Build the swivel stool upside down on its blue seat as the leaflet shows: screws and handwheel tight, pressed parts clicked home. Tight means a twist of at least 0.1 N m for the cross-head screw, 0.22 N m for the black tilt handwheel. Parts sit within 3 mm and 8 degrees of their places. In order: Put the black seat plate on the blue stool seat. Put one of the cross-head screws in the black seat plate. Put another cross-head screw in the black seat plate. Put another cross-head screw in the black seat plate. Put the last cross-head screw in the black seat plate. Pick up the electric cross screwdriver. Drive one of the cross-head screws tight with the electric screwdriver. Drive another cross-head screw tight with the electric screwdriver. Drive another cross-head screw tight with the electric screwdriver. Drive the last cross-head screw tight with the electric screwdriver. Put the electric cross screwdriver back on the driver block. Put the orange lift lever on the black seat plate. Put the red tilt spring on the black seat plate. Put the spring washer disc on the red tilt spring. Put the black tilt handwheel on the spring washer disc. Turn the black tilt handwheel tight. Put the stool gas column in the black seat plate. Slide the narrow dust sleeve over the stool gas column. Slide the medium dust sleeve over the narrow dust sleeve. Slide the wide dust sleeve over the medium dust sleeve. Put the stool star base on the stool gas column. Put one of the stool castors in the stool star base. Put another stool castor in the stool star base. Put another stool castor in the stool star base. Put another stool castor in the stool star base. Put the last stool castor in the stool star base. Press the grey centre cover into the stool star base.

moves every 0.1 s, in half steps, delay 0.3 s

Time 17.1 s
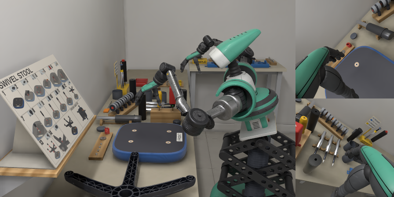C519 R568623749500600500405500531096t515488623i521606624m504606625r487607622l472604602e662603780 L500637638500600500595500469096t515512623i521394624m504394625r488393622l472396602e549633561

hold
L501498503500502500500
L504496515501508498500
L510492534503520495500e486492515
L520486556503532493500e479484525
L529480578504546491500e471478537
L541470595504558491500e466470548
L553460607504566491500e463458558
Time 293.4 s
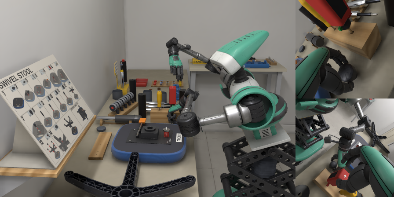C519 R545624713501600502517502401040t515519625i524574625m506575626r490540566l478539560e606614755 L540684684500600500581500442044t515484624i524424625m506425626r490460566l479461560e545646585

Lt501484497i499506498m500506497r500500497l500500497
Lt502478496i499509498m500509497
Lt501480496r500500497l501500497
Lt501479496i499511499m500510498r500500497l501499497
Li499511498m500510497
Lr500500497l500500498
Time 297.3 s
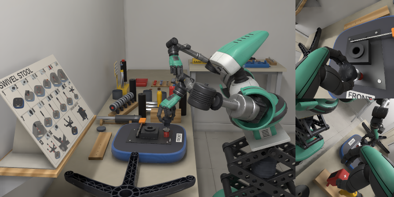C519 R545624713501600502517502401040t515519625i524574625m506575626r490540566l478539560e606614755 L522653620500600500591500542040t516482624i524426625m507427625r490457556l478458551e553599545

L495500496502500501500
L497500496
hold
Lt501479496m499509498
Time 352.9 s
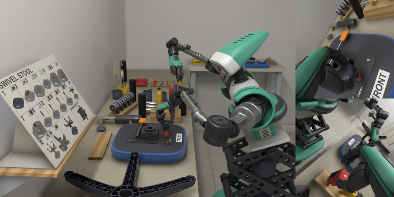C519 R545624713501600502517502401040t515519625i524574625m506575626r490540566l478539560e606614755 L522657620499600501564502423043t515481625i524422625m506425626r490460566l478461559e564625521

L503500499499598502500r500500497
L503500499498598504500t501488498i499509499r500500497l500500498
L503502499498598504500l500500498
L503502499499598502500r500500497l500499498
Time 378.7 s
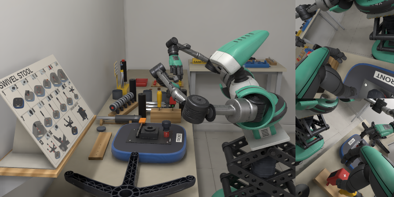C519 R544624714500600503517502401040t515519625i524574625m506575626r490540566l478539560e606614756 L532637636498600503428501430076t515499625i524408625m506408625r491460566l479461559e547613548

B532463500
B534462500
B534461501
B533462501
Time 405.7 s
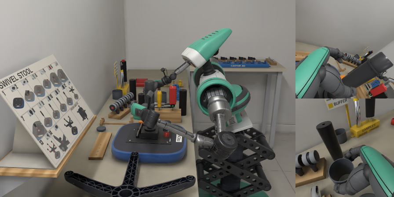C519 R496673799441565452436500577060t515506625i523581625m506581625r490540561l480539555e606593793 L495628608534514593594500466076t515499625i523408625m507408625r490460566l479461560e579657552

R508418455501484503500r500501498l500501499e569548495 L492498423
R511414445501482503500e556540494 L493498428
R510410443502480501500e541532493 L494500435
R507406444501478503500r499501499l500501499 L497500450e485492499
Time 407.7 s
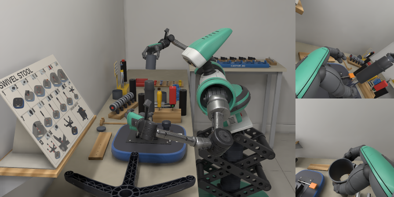C519 R505598747491558419400493506060t515506625i523581625m506581625r490542556l478541551e604619801 L492628579534514593594500465076t515499625i523408625m507408625r490460566l479461560e573652551

R533464403506472487500
R526466399506472487500
R519468396503472488500
R513470395502482492500
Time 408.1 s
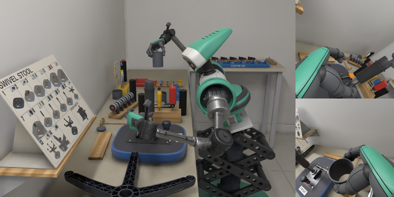C519 R514590727512562422401502486060t515506625i523581625m506581625r490542556l478541551e585623801 L492628579534514593594500465076t515499625i523408625m507408625r490460566l479461560e573652551

R507474393e425464457
R501478392501504503500
R494482393500508504500 L502498501
R484484395498510504500
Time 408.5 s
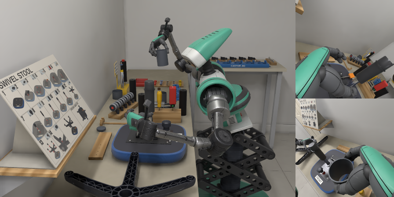C519 R518584705528563428405509471060t515506625i523581625m506581625r490542556l478541551e559620793 L492628579534514593594500465076t515499625i523408625m507408625r490460566l479461560e573652551

R478488394498510504500
R475490395497510505500
R472490396497508505500e459458438
R471490398498508504500e465458434
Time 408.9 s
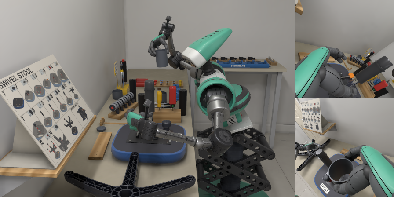C519 R516580682523564427403508476060t515506625i523581625m506581625r490542556l478541551e546611783 L492628580534514593594500465076t515499625i523408625m507408625r490460566l479461560e573652551

R471490398498510504500e468456427
R470492397497510505500e471460422
R470492397497510505500e478460421
R471490398497510505500
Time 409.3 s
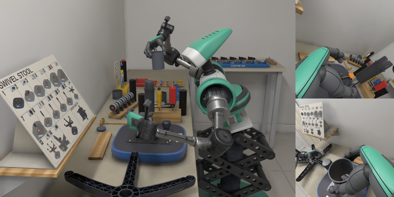C519 R511578660517565426402505481060t515506625i523581625m506581625r490542556l478541551e537602768 L492628580534514593594500465076t515499625i523408625m507408625r490460566l479461560e573652551

R473490398498510504500e491460416
R474498410498510504500e499464428
R478508430498508504500
R486518460
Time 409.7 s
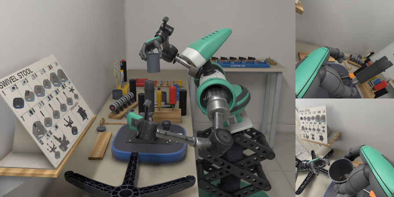C519 R505577637510565424401502488060t515506625i523581625m506581625r490542556l478541551e532593751 L492628580534514593594500465076t515499625i523408625m507408625r490460566l479461560e573652551

R491528487
R497522501
hold
R502500501499500502500
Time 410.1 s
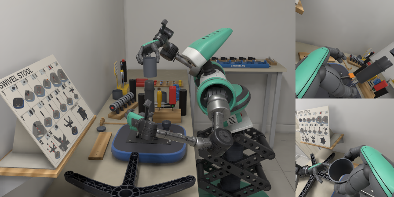C519 R501579624506565424400500492060t515506625i523581625m506581625r490542556l478541551e531588738 L492628579534514593594500465076t515499625i523408625m507408625r490460566l479461560e573652551

hold
hold
R498504499504500502500
R496512498508500502500
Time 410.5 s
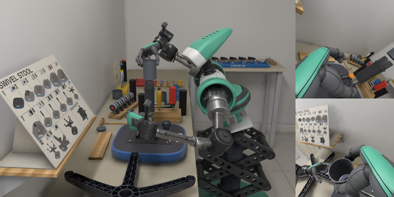C519 R501582624506564424400499492060t515506625i523581625m506581625r490542556l478541551e530590739 L492628579534514593594500465076t515499625i523408625m507408625r490460566l479461560e573652551

R499526497
R500542500504500502500
R499552502e493518514
R500554500500500500500e495516515
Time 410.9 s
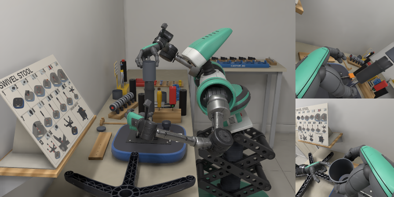C519 R500584624505567426400499492060t515506625i523581625m506581625r490542556l478541551e530590739 L492628579534514593594500465076t515499625i523408625m507408625r490460566l479461560e573652551

R500558500
R500564500
R500574500
R500584500e489532515
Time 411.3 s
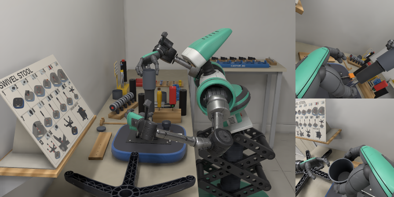C519 R500595624505567426400498492060t515506625i523581625m506581625r490542556l478541551e529593741 L492628580534514593594500465076t515499625i523408625m507408625r490460566l479461560e573652551

R502590501e491532514
R502592501e491532509
R500592500
R500590500
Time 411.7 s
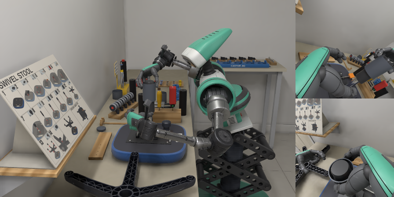C519 R500612624505567426400499492060t515506625i523581625m506581625r490542556l478541551e527600744 L492628579534514593594500465076t515499625i523408625m507408625r490460566l479461560e573652551

R502590501
R502584501e492538503 L500500500
R500568500e495528502
R500548500
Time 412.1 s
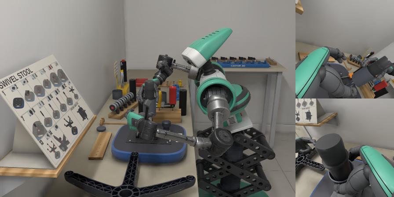C519 R500632624505567426400499492060t515506625i523581625m506581625r490542556l478541551e524608746 L492628579534514593594500465076t515499625i523408625m507408625r490460566l479461560e573652551

R502524501
R502508501
R500500500
hold
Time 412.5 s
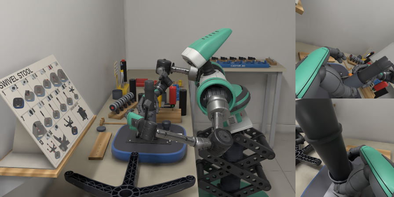C519 R500645624505567426400499492060t515506625i523581625m506581625r490542556l478541551e523615747 L492628579534514593594500465076t515499625i523408625m507408625r490460566l479461560e573652551

hold
R502502501
R502506501
R502510501
R502510501
R502510501
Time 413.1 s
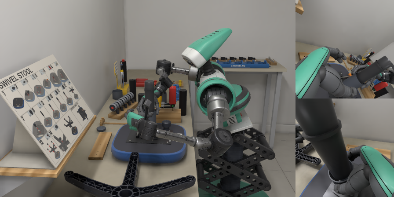C519 R500646624505567426400499492060t515506625i523581625m506581625r490542556l478541551e523616747 L492628579534514593594500465076t515499625i523408625m507408625r490460566l479461560e573652551

R500510500
R500510500
R500512500
R502512501
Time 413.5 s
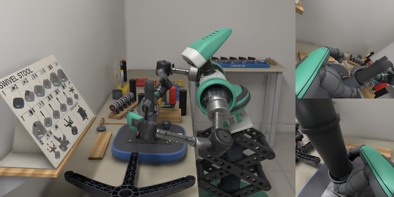C519 R500648624505567426400499492060t515506625i523581625m506581625r490542556l478541551e523618747 L492628579534514593594500465076t515499625i523408625m507408625r490460566l479461560e573652551

R502510501
R500498500
Rt498515500i500494500r500501500
hold
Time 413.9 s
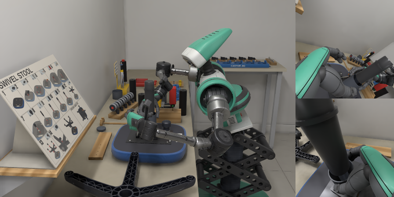C519 R500650624505567426400499492060t516506625i524581625m506581625r490542556l478541551e523619747 L492628579534514593594500465076t515499625i523408625m507408625r490460566l479461560e573652551

hold
R502500501
hold
Rt500512499i499494499m500494498
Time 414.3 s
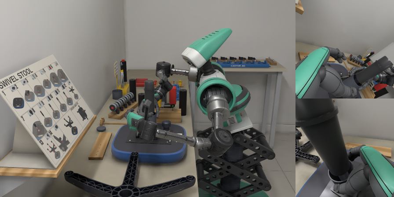C519 R500650624505567426400499492060t516506625i524581626m506581625r490543556l478541551e523619747 L492628579534514593594500465076t515499625i523408625m507408625r490460566l479461560e573652551

Rt500505500i500498500m500497500
Rt500499500i500501500m500501500
Rt500499500
Rt500498500i500502500m500502500
Rt500498500i500502500m500502500
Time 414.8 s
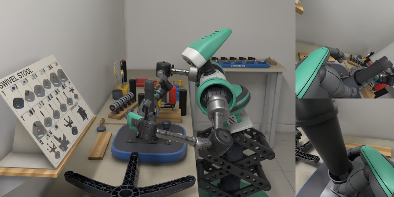C519 R500650624505567426400499492061t515506625i524582625m506582625r490543556l478541551e523619747 L492628579534514593594500465076t515499625i523408625m507408625r490460566l479461560e573652551

Rt499495500i500505500m500505500
Rt499490500i500513500m500513500r500498504l500499501
Rt500486499i500518500m500518500r500499504l500498505
Rt500490499m500514500r500498507l500499504
Rt500496499i499506499l501499506
Rt500501501r500499505
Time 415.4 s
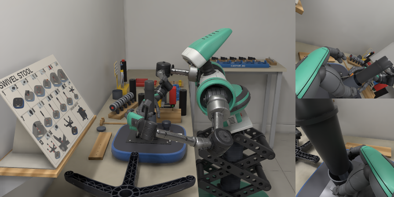C519 R500650624505567426400499492080t515497625i524592626m506592626r490542558l478541551e523619747 L492628579534514593594500465076t515499625i523408625m507408625r490460566l479461560e573652551

Rr500500502l501499504
Rr500500502l500500502
hold
R501498503l500500501
